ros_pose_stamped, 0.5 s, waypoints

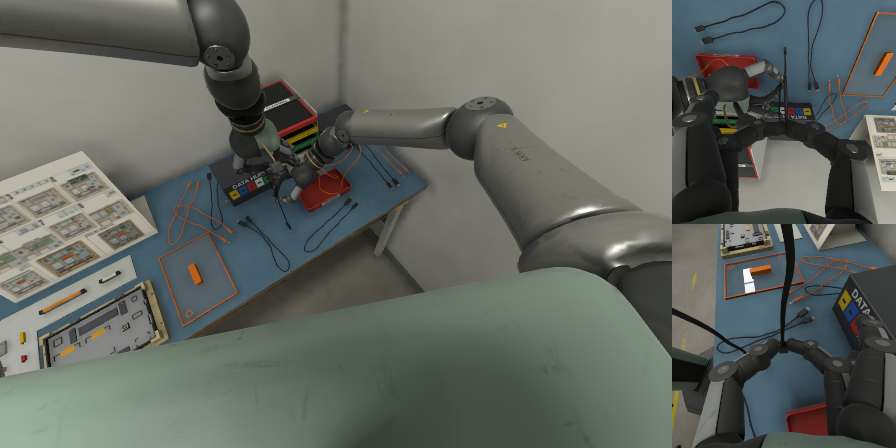R 574 81 153, -19 78 -60, 97 24 0, 5, tips 0 -13 143, 23 83 143, 0 9 144, -23 85 143. L 533 80 322, 18 6 -98, -36 93 -1, 0, tips 0 10 129, 23 -78 145, 0 -4 130, -23 -84 143. Base. Camera 121 -14 757, 47 -9 -88, -19 -98 0
right_pose: {position: {x: 0.5736, y: 0.0809, z: 0.1531}, orientation: {x: -0.550, y: -0.705, z: -0.277, w: 0.352}}
right_gripper: {position: 0.0050}
right_thumb: {thumb_x: 0.0000, thumb_y: -0.0134, thumb_z: 0.1426}
right_index: {index_x: 0.0230, index_y: 0.0830, index_z: 0.1428}
right_middle: {middle_x: 0.0000, middle_y: 0.0093, middle_z: 0.1439}
right_ring: {ring_x: -0.0230, ring_y: 0.0849, ring_z: 0.1426}
left_pose: {position: {x: 0.5325, y: 0.0796, z: 0.3220}, orientation: {x: -0.185, y: 0.978, z: 0.014, w: 0.095}}
left_gripper: {position: 0.0000}
left_thumb: {thumb_x: 0.0000, thumb_y: 0.0096, thumb_z: 0.1287}
left_index: {index_x: 0.0230, index_y: -0.0775, index_z: 0.1455}
left_middle: {middle_x: 0.0000, middle_y: -0.0044, middle_z: 0.1305}
left_ring: {ring_x: -0.0230, ring_y: -0.0838, ring_z: 0.1432}
base: {forward: 0.0000, left: 0.0000, turn_left: 0.000}

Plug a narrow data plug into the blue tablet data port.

right_pose: {position: {x: 0.5734, y: 0.0823, z: 0.1798}, orientation: {x: -0.575, y: -0.739, z: -0.218, w: 0.273}}
right_gripper: {position: 0.0000}
right_thumb: {thumb_x: 0.0000, thumb_y: 0.0201, thumb_z: 0.1203}
right_index: {index_x: 0.0230, index_y: 0.0798, index_z: 0.1445}
right_middle: {middle_x: 0.0000, middle_y: -0.0371, middle_z: 0.1031}
right_ring: {ring_x: -0.0230, ring_y: 0.0891, ring_z: 0.1396}
left_pose: {position: {x: 0.5055, y: 0.1474, z: 0.2966}, orientation: {x: -0.026, y: 0.991, z: -0.012, w: 0.130}}
left_thumb: {thumb_x: 0.0000, thumb_y: 0.0046, thumb_z: 0.1257}
left_index: {index_x: 0.0230, index_y: -0.0780, index_z: 0.1452}
left_middle: {middle_x: 0.0000, middle_y: 0.0033, middle_z: 0.1259}
left_ring: {ring_x: -0.0230, ring_y: -0.0881, ring_z: 0.1393}
base: {forward: 0.0008, left: 0.0001, turn_left: 0.000}
